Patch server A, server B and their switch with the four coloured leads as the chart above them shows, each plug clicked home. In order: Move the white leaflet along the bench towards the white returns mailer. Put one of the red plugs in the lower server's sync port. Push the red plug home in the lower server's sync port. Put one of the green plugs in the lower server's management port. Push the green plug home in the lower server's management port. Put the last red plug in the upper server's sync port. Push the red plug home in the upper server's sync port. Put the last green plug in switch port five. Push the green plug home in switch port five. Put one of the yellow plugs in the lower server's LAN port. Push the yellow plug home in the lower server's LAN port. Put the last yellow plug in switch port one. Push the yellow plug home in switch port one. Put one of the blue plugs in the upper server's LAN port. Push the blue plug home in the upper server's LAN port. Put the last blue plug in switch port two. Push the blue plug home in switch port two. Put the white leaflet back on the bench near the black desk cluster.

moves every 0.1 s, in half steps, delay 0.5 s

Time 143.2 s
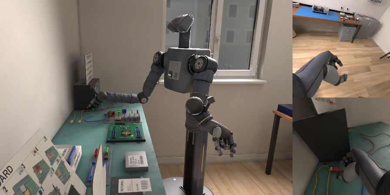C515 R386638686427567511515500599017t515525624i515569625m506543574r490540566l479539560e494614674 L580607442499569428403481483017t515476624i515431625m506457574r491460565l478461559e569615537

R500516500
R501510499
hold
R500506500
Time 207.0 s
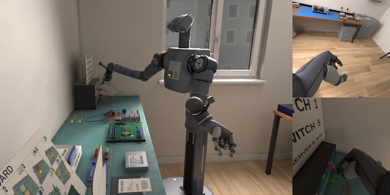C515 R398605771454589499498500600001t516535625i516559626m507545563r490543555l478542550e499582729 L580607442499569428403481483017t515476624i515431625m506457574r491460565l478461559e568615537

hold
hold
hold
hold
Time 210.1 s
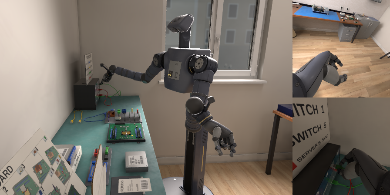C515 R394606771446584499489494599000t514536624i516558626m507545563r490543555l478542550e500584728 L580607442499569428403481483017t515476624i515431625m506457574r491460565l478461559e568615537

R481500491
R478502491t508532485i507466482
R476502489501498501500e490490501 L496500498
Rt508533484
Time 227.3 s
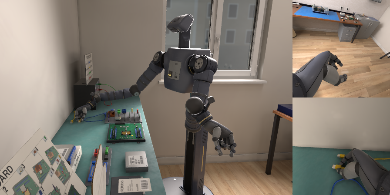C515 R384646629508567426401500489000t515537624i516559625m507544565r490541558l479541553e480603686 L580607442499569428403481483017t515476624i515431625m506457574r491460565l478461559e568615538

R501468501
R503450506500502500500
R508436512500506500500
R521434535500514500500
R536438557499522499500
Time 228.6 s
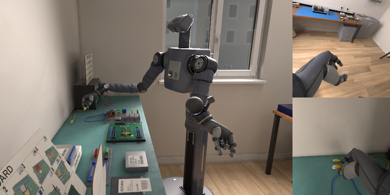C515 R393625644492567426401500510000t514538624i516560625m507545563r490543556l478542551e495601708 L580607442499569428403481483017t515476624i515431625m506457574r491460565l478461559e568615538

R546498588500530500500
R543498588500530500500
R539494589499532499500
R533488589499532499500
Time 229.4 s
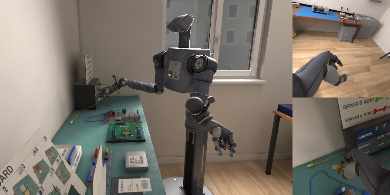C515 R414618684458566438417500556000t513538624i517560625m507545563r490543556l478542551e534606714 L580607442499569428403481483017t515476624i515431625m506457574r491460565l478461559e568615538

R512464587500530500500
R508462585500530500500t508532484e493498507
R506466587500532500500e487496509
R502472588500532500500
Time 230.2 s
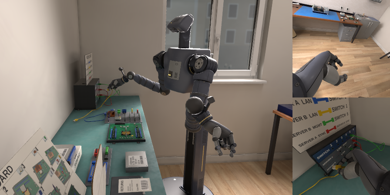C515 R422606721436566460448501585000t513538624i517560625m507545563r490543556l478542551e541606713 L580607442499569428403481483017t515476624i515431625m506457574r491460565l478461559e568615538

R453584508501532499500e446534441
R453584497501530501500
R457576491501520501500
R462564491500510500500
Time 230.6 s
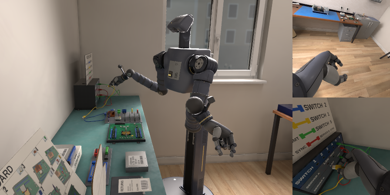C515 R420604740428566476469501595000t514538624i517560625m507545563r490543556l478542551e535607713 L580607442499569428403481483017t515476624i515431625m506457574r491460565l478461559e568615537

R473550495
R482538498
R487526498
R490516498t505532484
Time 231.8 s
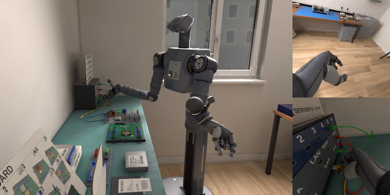C515 R403635744425566496496501600000t513538624i517560625m507545563r490543556l478542551e515616694 L580607442499569428403481483017t515476624i515431625m506457574r491460565l478461559e568615537

R499498499496506501500
R497498500490512501500
R496498498489514500500
R497500500490514501500
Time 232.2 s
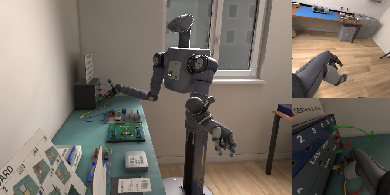C515 R403635744425566496496501600000t513538624i517560625m507545563r490543556l478542551e516616695 L580607442499569428403481483017t515476624i515431625m506457574r491460565l478461559e568615537

R497500500493510501500
R497498500496506501500
R500498500497504500500
R500500500
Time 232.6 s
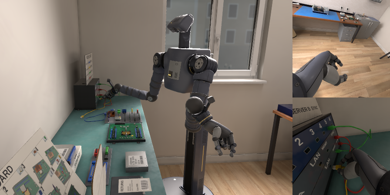C515 R402635744424565498503507600000t513538624i517560625m507545563r490543556l478542551e513616692 L580607442499569428403481483017t515476624i515431625m506457574r491460565l478461559e568615538

hold
hold
hold
R497500500499500501500
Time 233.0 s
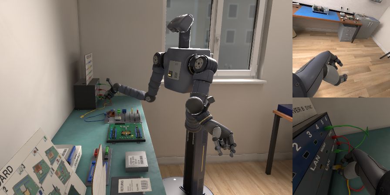C515 R402635744424565499508510599000t513538624i517560625m507545563r490543556l478542551e510616690 L580607442499569428403481483017t515476624i515431625m506457574r491460565l478461559e568615538

R493498498
R493498498
R493500498
R494500500
R494500500
R493500498
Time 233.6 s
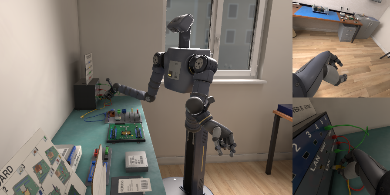C515 R401635744423564499508511599000t513538624i517560625m507545563r490543556l478542551e510616690 L580607442499569428403481483017t515476624i515431625m506457574r491460565l478461559e568615538

R492500500
R492498500
hold
R496500498
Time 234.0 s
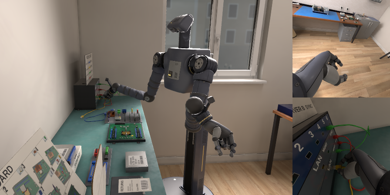C515 R399635744423564499508511599000t513538624i517560625m507545563r490543556l478542551e508616689 L580607442499569428403481483017t515476624i515431625m506457574r491460565l478461559e568615538

hold
hold
R493500498
R490500498
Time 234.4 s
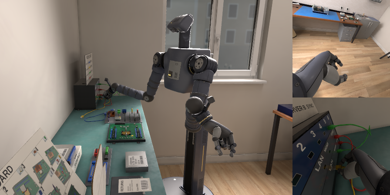C515 R398634744424564499508511599000t512538624i517560625m507545563r490543556l478542551e507615689 L580607442499569428403481483017t515476624i515431625m506457574r491460565l478461559e568615538

R489500497
R490500495
R487500495
R486500494
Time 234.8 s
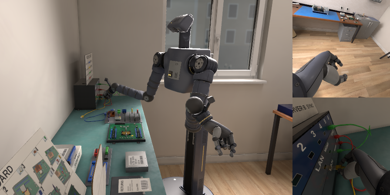C515 R398634744424564499509511599000t512538624i517560625m507545563r490543556l478542551e506615689 L580607442499569428403481483017t515476624i515431625m506457574r491460565l478461559e568615538

R483500494
R482500492
R479500492
R479502492
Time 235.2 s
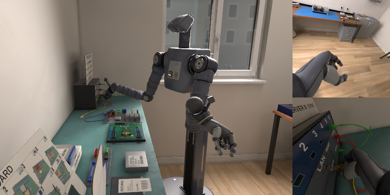C515 R397634744424565499509511599000t511538623i516560626m507545563r490543556l478542551e505615689 L580607442499569428403481483017t515476624i515431625m506457574r491460565l478461559e568615538

R481502491
R481502491 L496500498
hold
Re497498506
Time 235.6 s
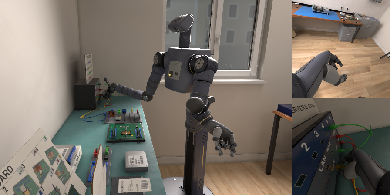C515 R396634744424565500509511599000t509540623i516560626m507545563r490543556l478542551e504614689 L581607442499569428403481483017t515476624i515431625m506457574r491460565l478461559e568615538

hold
R483504494 L494500500
R485502495t511528487i506466483
R487502495t509518492i504475489m500500502r500499502l500499501
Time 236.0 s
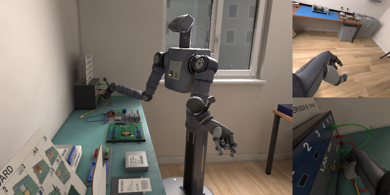C515 R396634743424565500509511599000t508541622i516561626m507545563r490543556l478542551e503614689 L581607442499569428403481483017t515476624i515431625m506457574r491460565l478461559e568615537

R492504497t508499500i501493497m500499504r500498506l501498505
R496504498t507485502i499507499m500499509r500499506l501498508
R500504500t507483503i499509500m500499506r500498508
Rt504483501i499509500r500499507
R504500502t501493500m500500502l500500502 L499500499
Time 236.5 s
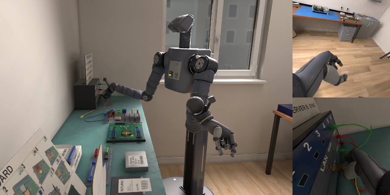C515 R395634743424565500509511599000t508541622i516561626m507545563r490543556l478542551e504614690 L581607442499569428403481483017t515476624i515431625m506457574r491460565l478461559e568615537

R503500503i500501500r500500504 L497500500
R503502503i500499500m499500502
R506502500t500501500m499500502
R510502499m500500502
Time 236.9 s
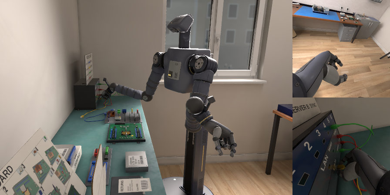C515 R395635743424564499508511599014t515527624i515568625m507543571r490540564l479539558e504615690 L580607442499569428403481483017t515476624i515431625m506457574r491460565l478461559e568615537

R514502498 L503500500
R513502496r500500499 L506500500
R513502496 L503500500
R513502499
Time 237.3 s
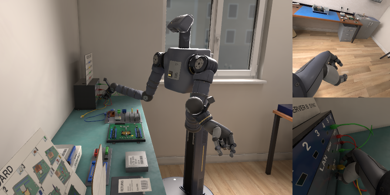C515 R396634744423564499508511599019t515523624i515571625m506543572r490540568l479539559e505615690 L580607442499569428403481483017t515476624i515431625m506457574r491460565l478461559e568615537

R513502499r500500499
R511502498r500500499
R509502498
R503500500
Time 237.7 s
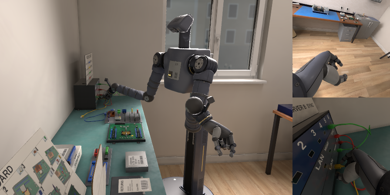C515 R398635743424564499508511599019t515523624i515571625m507543574r490540568l479539559e507616689 L580607442499569428403481483017t515476624i515431625m506457574r491460565l478461559e568615537

hold
hold
Rt499503500i500496500
hold
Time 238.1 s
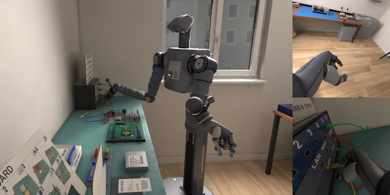C515 R401635743423564499508511599019t515523624i515571625m507543574r490540567l479539559e510617689 L580607442499569428403481483017t515476624i515431625m506457574r491460565l478461559e568615537

Rt500503500i500495500
Rt500503500i500495500
Rt500503500i500495500
Ri500495500
Rt500503500i501495500
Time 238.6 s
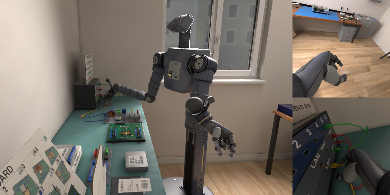C515 R401635743423564499508511599016t515525624i515569625m507543574r490540567l479539559e510617689 L580607442499569428403481483017t515476624i515431625m506457574r491460565l478461559e568615537

Rt500503501i501494500
Rt500503501i501494500
Rt500504500i501493499
Rt500506500i501492500
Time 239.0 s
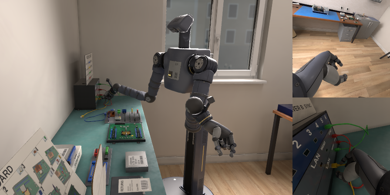C515 R401635743423564499508511599011t515528624i515564626m507543574r490540567l479539559e510617689 L580607442499569428403481483017t515476624i515431625m506457574r491460565l478461559e568615537

Rt500506499i501492499
Rt500505500i501492499
R499502496t500505500i501494499
R496500490
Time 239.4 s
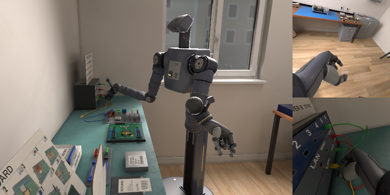C515 R402635743423564499508511599006t515531625i516561626m507543574r490540567l479539559e510617689 L580607442499569428403481483017t515476624i515431625m506457574r491460565l478461559e568615537

R496498484t500505500
R494498484500498500500t500506500
R489500488t500506500
R485500489
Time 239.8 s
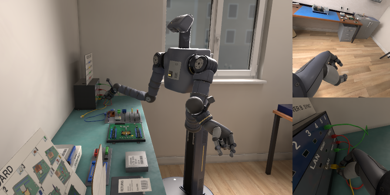C515 R402635743423564499509511599000t515538624i516556627m507543574r490540567l479539559e510617689 L580607442499569428403481483017t515476624i515431625m506457574r491460565l478461559e568615537

R482500489t500505498i502484496r500501499
R481500491t502519492i505469488m500500498r500500497l500500498
R478502491t504530485i508458480m500500497 L499500499
R475502488t505534483i509457477m500500497r500500497l501500497
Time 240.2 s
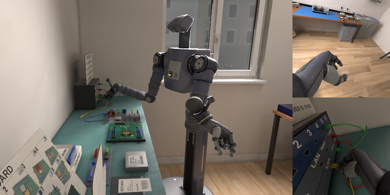C515 R402635742424564499509511599000t515543625i516559627m507543574r490540567l479539559e510617688 L580607442499569428403481483017t515476624i515431625m506457574r491460565l478461559e568615537

R474500489m500500497r500500497
R474500489m500500497r500500497l501501498
R472500487t505532483m500500497r500500497l501500498
R474502489m500500497r500500497l500500498
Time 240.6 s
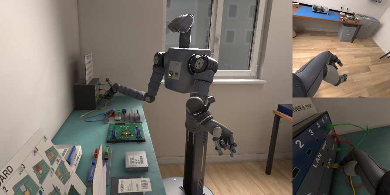C515 R401635742424565500509511599000t514545624i515558627m507543573r490540565l478540558e508616688 L580607442499569428403481483017t515476624i515431625m506457574r491460565l478461559e568615537

Rm500500497l500500498
Rm500500497r500501497l500500498
Rm500500497l500501498
R476502489t506529484
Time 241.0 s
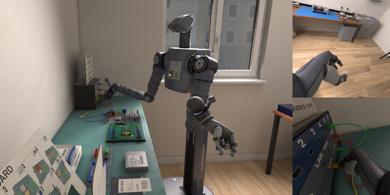C515 R399635742424565500509511599000t514548624i515560627m507544570r490540562l479540556e507616688 L581607442499569428403480483017t515476624i515431625m506457574r491460565l478461559e568615537

R482502495t504518491i506468486m500499500r500500501l500500501 L490502498
R489504497t502495499i502491496m500500502r500499504l501498503
R494504500t501479501i499511499m500498505l500499506e509498510
R497504500t501477500i499512498m500500507r500500507l500500504
R500504500t501479501i499513498r500501504l500500503
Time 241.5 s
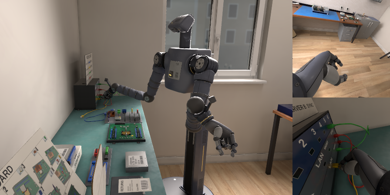C515 R399635742424565500510511599000t513549624i515559627m507544566r490541558l479541552e507616688 L581607442499569428403480483017t515476624i515431625m506457574r491460565l478461559e568615537

R504502502t501491500i500509498m500500502r500501503l500500502 L499500499
R504500504t500498500i500504499m500500501 L499500501
Rt500501500i500499501 L499498501
Ri500497501
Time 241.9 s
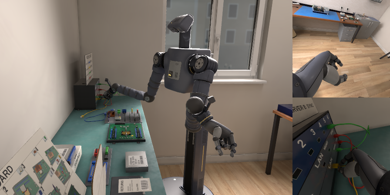C515 R399635742424564499508511599000t515538624i515562626m507543570r490540562l479539556e508616689 L581607442499569428403481483017t515476624i515431625m506457574r491460565l478461559e568615537

hold
R504492499i500498500
R511480498 L503500500
R520464498 L506500500
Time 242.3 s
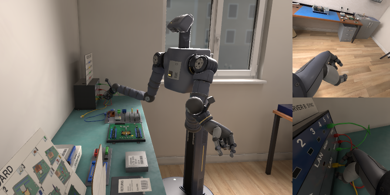C515 R399635742423564499508511599019t515524624i515572624m507543573r490540565l478539559e509616689 L580607442499569428403481483017t515476624i515431625m506457574r491460565l478461559e568615537

R530446500500498500500
R541430503501490499500e535498533
R548418505503478500500e550490555 L500500500
R551412502503470500500e555482563
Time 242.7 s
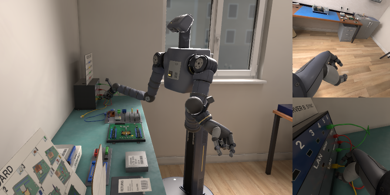C515 R401633743423564499508511599017t515524624i515570625m507543574r490540566l478539559e510616690 L580607442499569428403481483017t515476624i515431625m506457574r491460565l478461559e568615537

R554410497503466500500e554476565
R553416481501464499500e553476555
R553426463503466500500e551478543
R551444443503466500500
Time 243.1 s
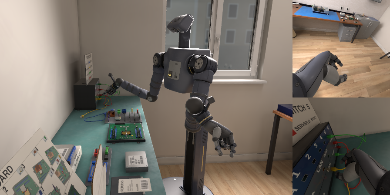C515 R409619743424565493500510599017t515524624i515569625m507543574r490540566l478539559e517616696 L580607442499569428403481483017t515476624i515431625m506457574r491460565l478461559e568615537

R546464426503466500500
R535482414501466501500
R525498406501466501500
R514512403501464499500
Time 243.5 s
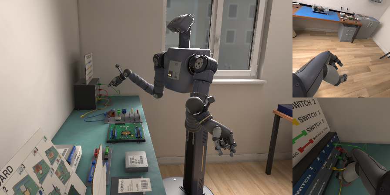C515 R420603739427565478478509597017t515525624i515569625m507543574r490540566l478539559e526612705 L580607442499569428403481483017t515476624i515431625m506457574r491460565l478461559e568615537

R500522402501464499500e519498497
R486530407501466501500e506500497
R473536411501466501500e492502500
R460540418501466501500
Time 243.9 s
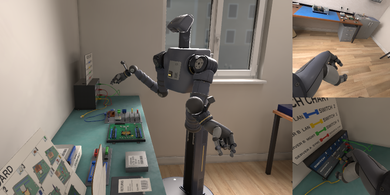C515 R429596722435565462454506589017t515525624i515569625m507543574r490540566l478539559e536610708 L580607442499569428403481483017t515476624i515431625m506457574r491460565l478461559e568615537

R448544426501466501500
R439546431501466501500
R432548438501466501500
R426548446503468503500
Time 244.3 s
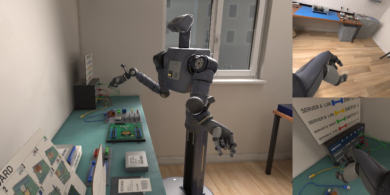C515 R427602697449566446430504572017t515525624i515569625m507543574r490540566l478539559e539610707 L580607442499569428403481483017t515476624i515431625m506457574r491460565l478461559e568615537

R421548450503468503500
R420550451501466501500
R420552454501466501500
R425550460500472503500
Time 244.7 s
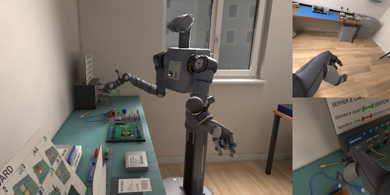C515 R417611683462567436416503554017t515525624i515569625m507543574r490540566l478539559e532610708 L580607442499569428403481483017t515476624i515431625m506457574r491460565l478461559e568615537

R439546466500482503500
R457542474501490501500
R474538480
R485532487
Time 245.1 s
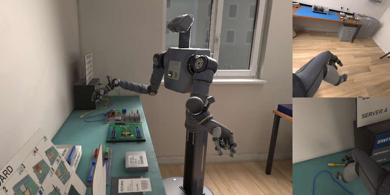C515 R398624670481567428404501527017t515525624i515569625m507543574r490540566l478539559e510606710 L580607442499569428403481483017t515476624i515431625m506457574r491460565l478461559e568615538

R492522491
R496514496
R499508499
hold
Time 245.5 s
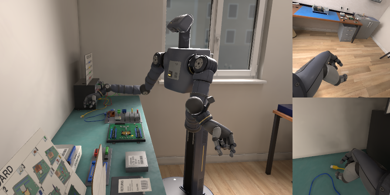C515 R389632665487567427402500517017t515525624i515569625m507543574r490540566l478539559e500605706 L580607442499569428403481483017t515476624i515431625m506457574r491460565l478461559e568615538

R500500500
hold
hold
R496502496
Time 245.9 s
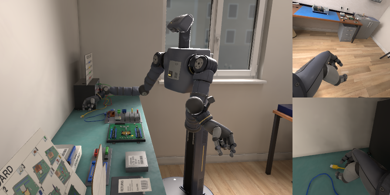C515 R387637663487567427402500518017t515525624i515569625m507543574r490540566l478539559e497606703 L580607442499569428403481483017t515476624i515431625m506457574r491460565l478461559e568615538

R493504490
R488506484500498500500
R484510479
R480514475499498501500
R480518475
R485522481
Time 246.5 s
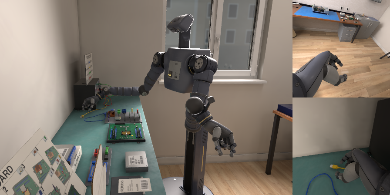C515 R387637662487567427402500518017t515525624i515569625m507543574r490540566l478539559e497606702 L580607442499569428403481483017t515476624i515431625m506457574r491460565l478461559e568615538

R492524488
R497522494
R500518500
R500512500
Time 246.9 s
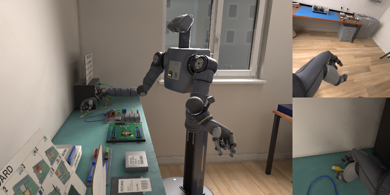C515 R383640657488567427401500516017t515525624i515569625m507543574r490540566l478539559e492606697 L580607442499569428403481483017t515476624i515431625m506457574r491460565l478461559e568615538

R500506500
R500504500
hold
hold
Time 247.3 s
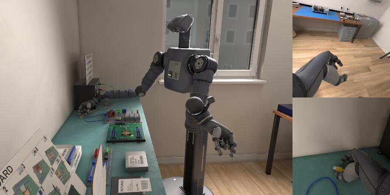C515 R381644655488567426401500516017t515525624i515569625m507543574r490540566l478539559e491606694 L580607442499569428403481483017t515476624i515431625m506457574r491460565l478461559e568615538

hold
Rt500505500i500496500
hold
Ri500496500
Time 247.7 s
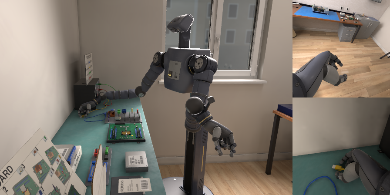C515 R381646655487567427401500517017t515525624i515569625m507543574r490540566l478539559e490607694 L580607442499569428403481483017t515476624i515431625m506457574r491460565l478461559e568615538

Rt500504500i500496500
Rt500504500i500496500
Rt500504500i500496500
Rt499504500i500495500
Rt500504500
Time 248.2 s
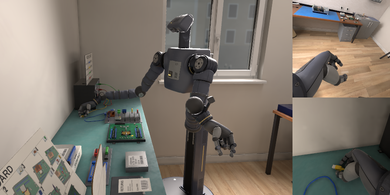C515 R381646655487567427401500517011t515529624i515566625m507543574r490540566l478539559e490607694 L580607442499569428403481483017t515476624i515431625m506457574r491460565l478461559e568615538

Rt500504500i501495500
Rt500507498i501493498
Rt502520492i504480492m500500498r500500498l501500498
R500500500500498500500t504532486i506469485m500500497r500500497
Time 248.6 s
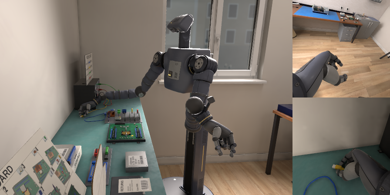C515 R381646655487567427401500517004t515533624i515561625m507543574r490540566l478539559e490607694 L580607442499569428403481483017t515476624i515431625m506457574r491460565l478461559e568615538

Rt504534484i506467483m500500497l501500497
R500500500m500500497r500500497
Rm500500497r500500497l500500498
Rm500500497l500500498
